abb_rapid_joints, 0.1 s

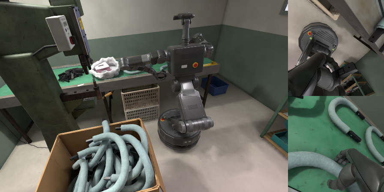R joints 108 15 -122 87 76 -54 78, 552 -37 757, -24 -1 -97, 97 3 -24, 62, tips 15 8 124, 21 85 125, 4 86 125, -12 85 121, -28 100 104. L joints 31 87 -65 138 113 -38 96, 208 133 797, -20 -98 -1, -3 0 100, 22, tips 13 -27 124, 22 -62 126, 5 -65 125, -13 -57 122, -28 -59 109. Torso joints 196. Base. Camera -1124 541 1494, 82 -10 -57, -17 -98 -7
T_ROB_R: MoveAbsJ [107.6,15.2,-121.5,87.0,75.8,-54.4,78.1], vmax, fine, tool0;
T_ROB_R: g_MoveTo 61.9;
T_ROB_R: Set_thumb [15.2,8.4,124.4];
T_ROB_R: Set_index [21.2,84.9,125.3];
T_ROB_R: Set_middle [3.9,85.7,124.8];
T_ROB_R: Set_ring [-12.5,85.4,121.2];
T_ROB_R: Set_little [-27.9,100.4,104.5];
T_ROB_L: MoveAbsJ [30.7,86.6,-64.7,138.3,113.0,-38.0,96.5], vmax, fine, tool0;
T_ROB_L: g_MoveTo 21.7;
T_ROB_L: Set_thumb [13.0,-27.0,124.2];
T_ROB_L: Set_index [22.1,-62.5,125.6];
T_ROB_L: Set_middle [5.2,-65.0,125.4];
T_ROB_L: Set_ring [-12.5,-57.4,121.9];
T_ROB_L: Set_little [-27.8,-59.5,109.5];
Set_torso [196.0];
Set_base [0.0,0.0,0.0];

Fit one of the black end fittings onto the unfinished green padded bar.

T_ROB_R: MoveAbsJ [108.2,15.2,-121.4,87.0,76.5,-54.6,77.7], vmax, fine, tool0;
T_ROB_R: g_MoveTo 62.4;
T_ROB_R: Set_thumb [15.5,8.7,124.5];
T_ROB_R: Set_index [21.0,85.5,126.0];
T_ROB_R: Set_middle [3.9,85.6,124.7];
T_ROB_R: Set_ring [-12.4,85.6,121.2];
T_ROB_R: Set_little [-27.9,97.4,105.5];
T_ROB_L: MoveAbsJ [30.8,86.4,-64.7,138.1,113.0,-38.1,96.5], vmax, fine, tool0;
T_ROB_L: g_MoveTo 6.6;
T_ROB_L: Set_thumb [17.3,-54.1,114.4];
T_ROB_L: Set_index [20.4,-43.5,118.5];
T_ROB_L: Set_middle [4.1,-56.6,122.4];
T_ROB_L: Set_ring [-12.5,-57.3,121.9];
T_ROB_L: Set_little [-27.6,-59.7,109.5];
